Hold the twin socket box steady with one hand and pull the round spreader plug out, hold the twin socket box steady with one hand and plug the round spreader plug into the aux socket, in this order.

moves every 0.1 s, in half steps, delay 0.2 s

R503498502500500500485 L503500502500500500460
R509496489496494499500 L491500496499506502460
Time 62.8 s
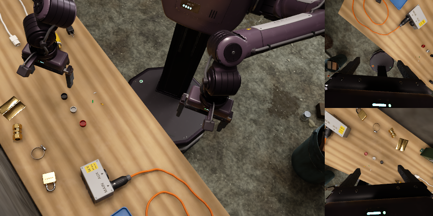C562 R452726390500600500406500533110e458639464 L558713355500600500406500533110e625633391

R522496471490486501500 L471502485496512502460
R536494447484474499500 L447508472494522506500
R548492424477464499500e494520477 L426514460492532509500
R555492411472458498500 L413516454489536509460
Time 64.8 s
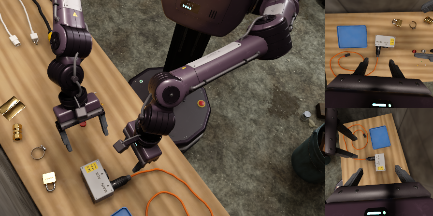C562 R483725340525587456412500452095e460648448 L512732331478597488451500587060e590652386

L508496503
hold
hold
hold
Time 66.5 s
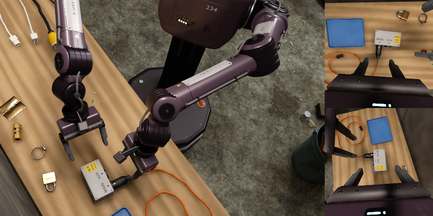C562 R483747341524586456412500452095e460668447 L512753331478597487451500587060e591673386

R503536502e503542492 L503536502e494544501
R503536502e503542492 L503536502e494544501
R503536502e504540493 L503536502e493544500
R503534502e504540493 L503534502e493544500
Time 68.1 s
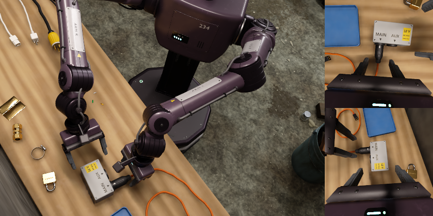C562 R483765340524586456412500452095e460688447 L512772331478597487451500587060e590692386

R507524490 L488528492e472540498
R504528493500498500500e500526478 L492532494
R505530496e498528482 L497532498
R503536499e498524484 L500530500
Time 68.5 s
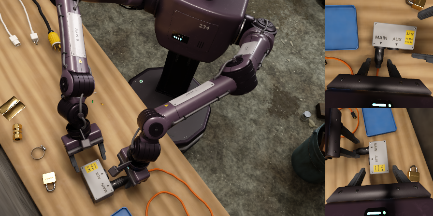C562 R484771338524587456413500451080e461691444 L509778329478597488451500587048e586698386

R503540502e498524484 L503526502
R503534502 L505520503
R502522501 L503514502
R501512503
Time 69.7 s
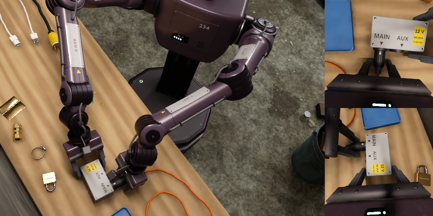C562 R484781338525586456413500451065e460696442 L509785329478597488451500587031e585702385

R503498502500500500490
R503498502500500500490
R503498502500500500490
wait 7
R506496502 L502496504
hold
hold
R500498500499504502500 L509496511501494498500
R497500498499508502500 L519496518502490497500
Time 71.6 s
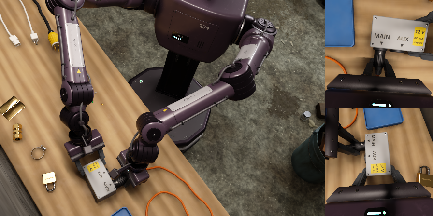C562 R485781339527586457414501449065e460696442 L511784331479597487450501587029e588700384

L513500513502496497500
L517500507504520498500
L515500510503504499500
L512500518501482498500
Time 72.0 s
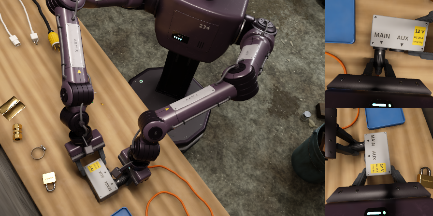C562 R486781339527586458415501448065e460696442 L512784331479597487448501586029e589700384

L515500513502498497500
L520500506504522498500
L520500509504508498500
L519500518502486497500
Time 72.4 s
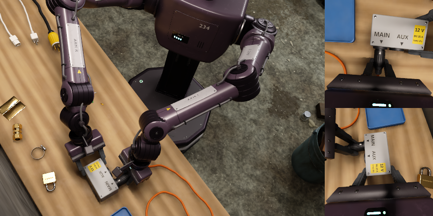C562 R486781339527586458415501448065e460696442 L513784332479597487449500586029e591700383

R484500494 L519500518501492498500
L514498507499506502500
L511498502
hold
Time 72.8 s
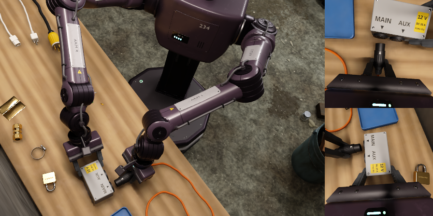C562 R483781337522587455411499454065e460696442 L516785334480597488447500585029e594699382

hold
hold
hold
L504500501
hold
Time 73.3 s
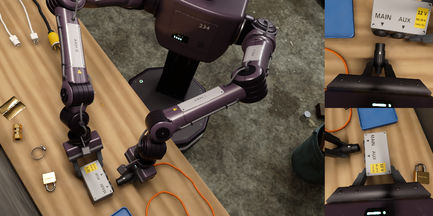C562 R483781337522587455411499454065e460696442 L516785334479597488449500586029e595698382

hold
hold
R505500503499498502500 L500498507
R507498504500496500500 L494498516499502502500
R508498506500494500500 L490498525
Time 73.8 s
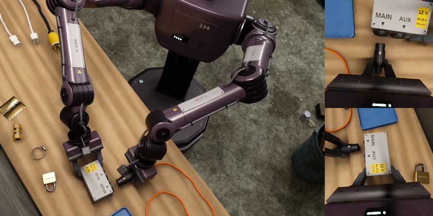C562 R483781337522587455411499454065e460696442 L516785334479597488449500586029e595698382

R508496503500494500500 L488498528499502502500e489496505
R508496503 L485498529
L482498527499502502500
L482498519
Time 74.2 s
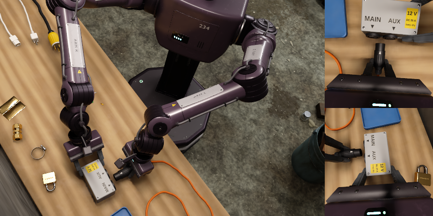C562 R484781338524587457413500451065e460696442 L513785340478597487450500587029e594697382

R502496501 L486498507
L490498501
R502496501498500499500 L494498498
L497498498
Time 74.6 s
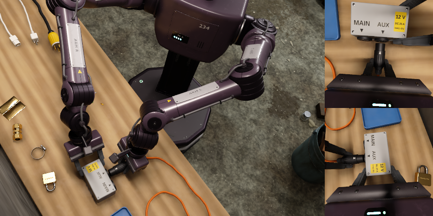C562 R484781338524587457413500451065e460696442 L509785342478597487451500587029e592698383

L498498499
L498498499
L498498499
L495498497
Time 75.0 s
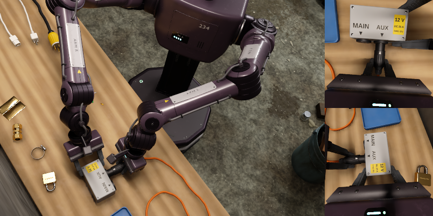C562 R484781338524587456413499451065e460696442 L508785341478597487451500587029e590698384

L491498496
L493498496499500502500
L497498498
L500498500
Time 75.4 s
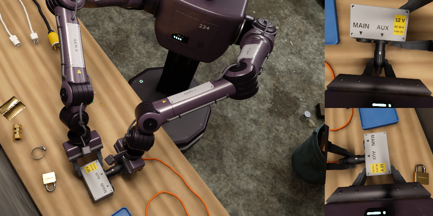C562 R484781338523587456412499452065e460696442 L506785340478597488451500587029e588699384

hold
L498498499
R511498505501496498500 L490498493
R516498508502494497500 L481498489499500502500
R523500513502490494500 L480498487498504503500
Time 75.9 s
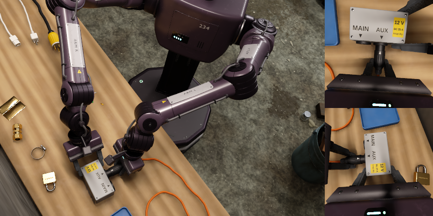C562 R483781338523587456412499452065e460696442 L506785340478597488451500587029e587700385

R528502516503486492500 L483496489
R535502516504482493500 L483496493497494505500
R538502518504482493500 L480496494497486505500
R540504520506482492500 L482494491497500505500
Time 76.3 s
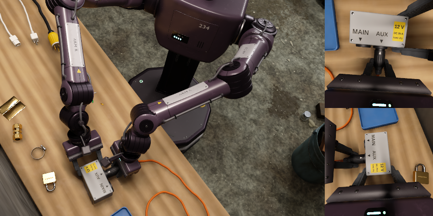C562 R483781338523587455412499453065e460696442 L504785339478597488453500588029e584701386

R543504519507482490500 L483492486496514507500
L482492491496502507500
R541504518506480492500 L480492494496486507500
R541504518507480490500 L481492492497498508500
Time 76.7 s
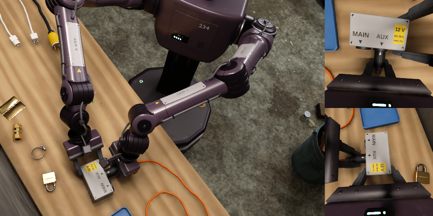C562 R483780338523587455412499453065e459696443 L503785338478597489453500588029e583702386

R541504518 L485492487496514509500
R534502513506486492500 L491494492496508507500
R526502508503490495500 L499494502497494505500
R514500504502494497500 L506494506498492503500
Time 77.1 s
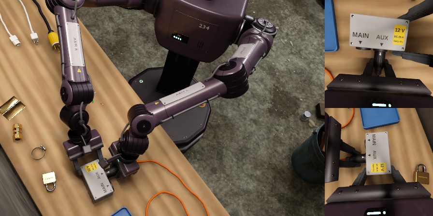C562 R483780338523587456412499452065e459696443 L503785338478597489454500589029e583702386

R501500498501500498500 L507494507
R498498496500504500500 L506496506499500502500
R495498497
L504496508
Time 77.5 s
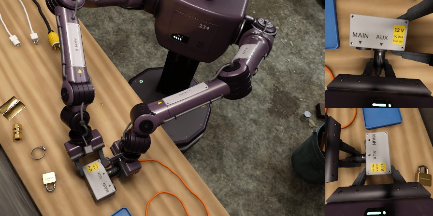C562 R485781338525587457414500450065e460696442 L504785339478597487451500587029e585701385

hold
hold
R497498498499504502500 L501496506
R498498499499504502511 L498496503500500500515
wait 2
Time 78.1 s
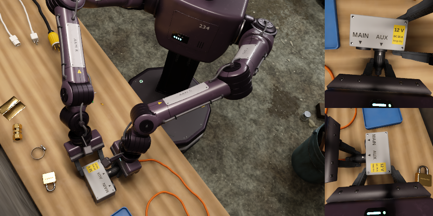C562 R484781338525587457413500450065e460696442 L504785339478597487451500587028e585702386

hold
R503498499500502500500 L503498502
hold
R501496503 L504496501
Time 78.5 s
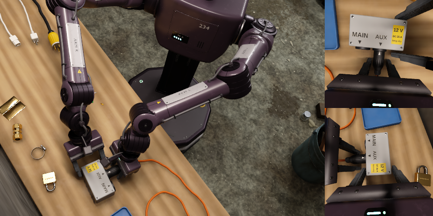C562 R484780338524587457413500451076e460696442 L504785339478597487451500587043e584701386

R501482506 L508484506e502488504
R500466507 L515468510
R496448517 L528450516
R492434523 L537440520
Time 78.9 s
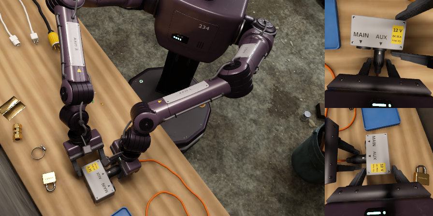C562 R484777338524587456413500451076e460694443 L505782339478597487451500587043e586698386

R487430530 L544438525
R486436532 L545444526
R487450527500500500500 L537456520
R491466520 L529470515
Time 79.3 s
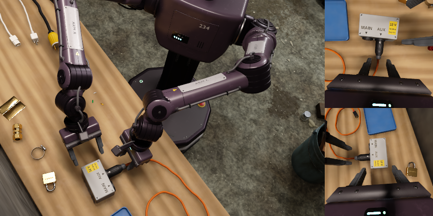C562 R481763344524587456413500451076e458688451 L513769344478597487451500587043e598689385

R496482509 L516486508
hold
hold
hold
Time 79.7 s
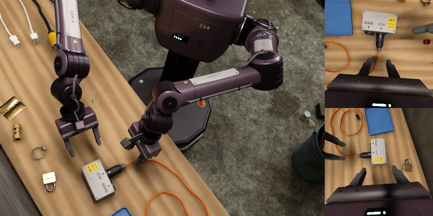C562 R479758347524587456413500451076e457686454 L517765346478597487451500587043e602686385

L503498502
hold
hold
hold
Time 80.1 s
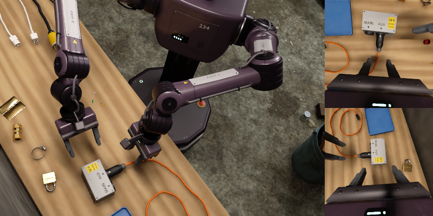C562 R479758347524587456413500451076e457686454 L517765346478597487451500587043e602686385

hold
hold
hold
hold
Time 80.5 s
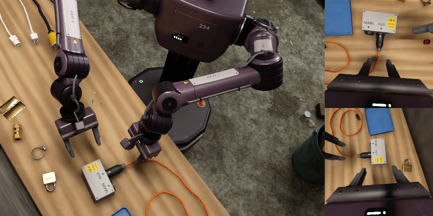C562 R479758347524587456413500451076e457686454 L517765346478597487451500587043e602686385

done
